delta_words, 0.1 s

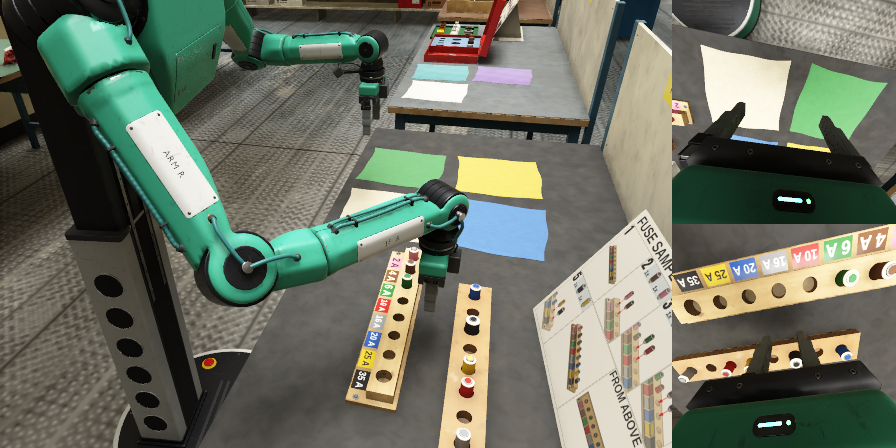R 165 653 751, -1 100 1, 27 0 96, 38. L 85 534 1358, 1 100 0, 27 0 96, 110. Base. Camera 1555, -1 54 84, 100 3 0

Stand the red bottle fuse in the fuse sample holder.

R right 9 down 1 near 36 L right 0
